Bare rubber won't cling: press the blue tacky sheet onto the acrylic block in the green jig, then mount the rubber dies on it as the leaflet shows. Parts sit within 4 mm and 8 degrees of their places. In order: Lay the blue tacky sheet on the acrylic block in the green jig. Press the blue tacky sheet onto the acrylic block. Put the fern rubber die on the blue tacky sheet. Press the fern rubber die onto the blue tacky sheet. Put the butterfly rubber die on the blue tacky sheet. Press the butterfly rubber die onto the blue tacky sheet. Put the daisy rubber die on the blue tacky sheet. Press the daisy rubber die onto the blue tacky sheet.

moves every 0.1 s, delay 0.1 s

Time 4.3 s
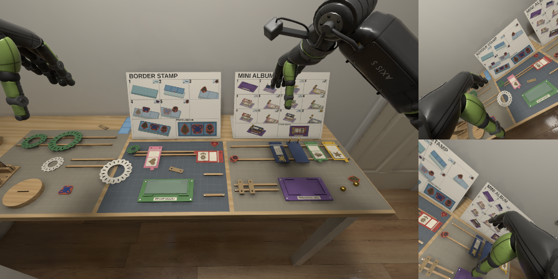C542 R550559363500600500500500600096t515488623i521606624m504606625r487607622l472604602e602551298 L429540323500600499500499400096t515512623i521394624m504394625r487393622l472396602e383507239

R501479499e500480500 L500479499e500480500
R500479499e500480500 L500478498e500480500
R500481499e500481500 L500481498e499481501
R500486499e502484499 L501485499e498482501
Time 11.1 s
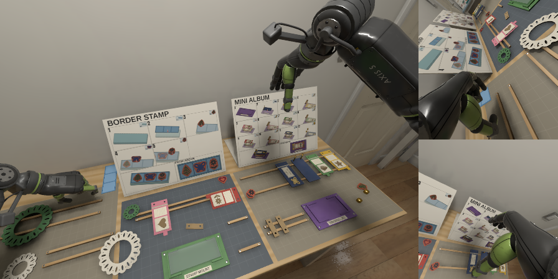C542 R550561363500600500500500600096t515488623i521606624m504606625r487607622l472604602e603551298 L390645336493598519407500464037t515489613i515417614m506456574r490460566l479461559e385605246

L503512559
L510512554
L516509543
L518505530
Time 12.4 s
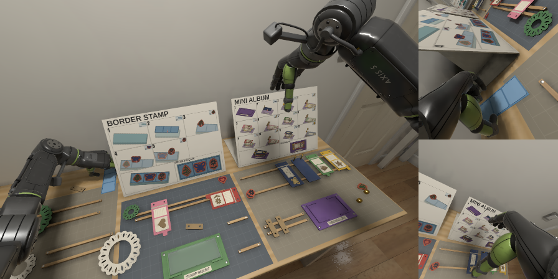C542 R550561362500600500500500600096t515488623i521606624m504606625r487607622l472604602e603551297 L395653366494598521405500470037t515489613i515417614m506456574r490460566l479461559e400597283

L501498498
hold
hold
L500505497
L500511495
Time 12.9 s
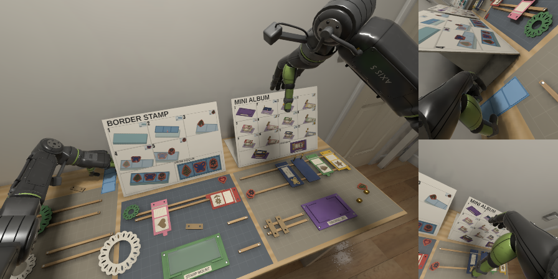C542 R550561362500600500500500600096t515488623i521606624m504606625r487607622l472604602e603551297 L395653366494597521405500470037t515489613i515417614m506456574r490460566l479461559e399597283

L500514496501501501500
L499512498501501501500
L500510500
L500507500t501496495i501505493
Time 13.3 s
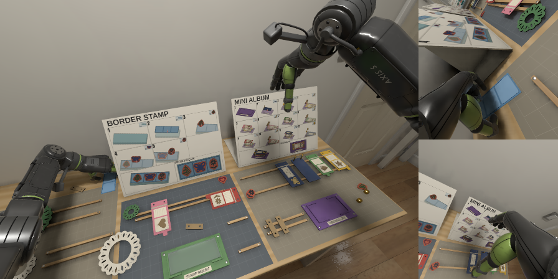C542 R550561362500600500500500600096t515488623i521606624m504606625r487607622l472604602e603551297 L395659365493597522404500471037t515489613i515417614m506456574r490460566l479461559e401598283

L501506499t500494494
L502506499i501505495
Lt501495498i501504499
Lt501495499i500505500
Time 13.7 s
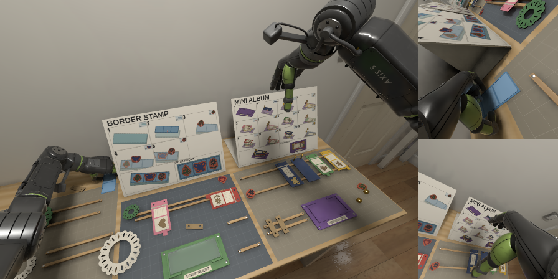C542 R550561363500600500500500600096t515488623i521606624m504606625r487607622l472604602e603551297 L395661365493597522404500471029t515484607i516423607m506456574r490460566l479461559e402597285

Lt501498500i500501500
L500501498t501495499i501504499m500500498r500500498l500500499
Lt501492498i501507498m500500497r500500497l501500497
Li501509498m500500497
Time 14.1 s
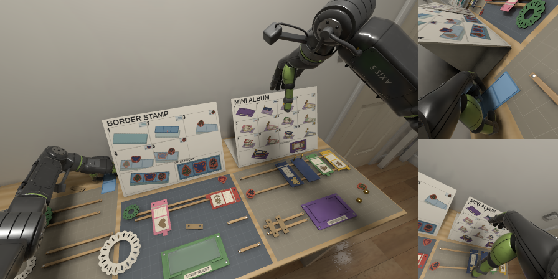C542 R550561363500600500500500600096t515488623i521606624m504606625r487607622l472604602e603551297 L394661365493597522404500471028t516483607i516422607m506456572r490460564l479461558e402597285

Lt500491498m500500497r500500497
Lm500500497r500500497l501500498
L501500499m500500497l500500498
L501498499t501492498m500500497r500500497l500500498
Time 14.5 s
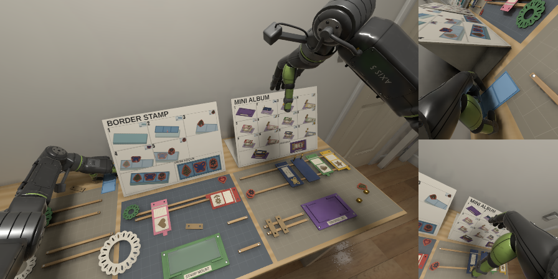C542 R550561363500600500500500600096t515488623i521606624m504606625r487607622l472604602e603551297 L394661365493597522404500471028t516483607i516422607m506456569r490460561l479461555e402597285

L501495498m500500497l500500498
L501491498m500500497r500499497l500499498
L501488498
L501486498t500492498i502510497m500500497l500499498
